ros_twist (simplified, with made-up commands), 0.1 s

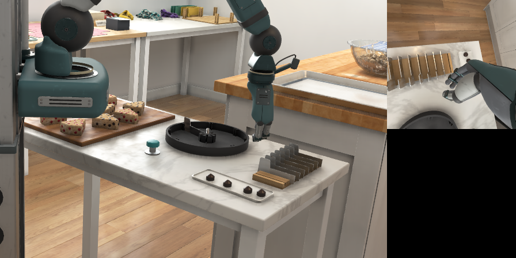R 537 7 113, 11 59 -80, -14 -79 -60, 15, tips 15 32 124, 24 62 125, 6 62 125. Base. Camera 56 -1306 534, 22 93 -30, 98 -21 8

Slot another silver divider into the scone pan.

twist: {linear: {x: 0.019, y: -0.099, z: -0.015}, angular: {x: 0.00, y: 0.00, z: -1.39}}
gripper: {position: 0.015}
thumb: {thumb_x: 0.000, thumb_y: 0.000, thumb_z: 0.000}
index: {index_x: 0.000, index_y: 0.000, index_z: 0.000}
middle: {middle_x: 0.000, middle_y: 0.000, middle_z: 0.000}
cmd_vel: {linear: {x: 0.000, y: 0.000}, angular: {z: 0.00}}
